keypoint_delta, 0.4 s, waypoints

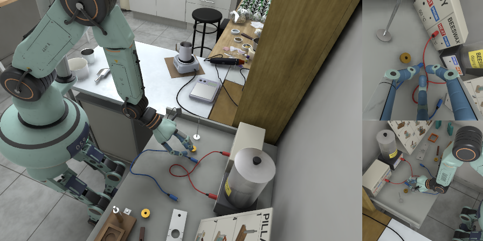R 48 687 483, 74 63 -25, 0 -37 -93, 15, tips 0 -15 147, 14 7 147, -14 8 147. Base. Camera 745, 3 74 67, 100 -4 0

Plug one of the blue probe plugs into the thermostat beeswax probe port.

R481506503494507498494501490t500499500i500500500m499500500 B500500500
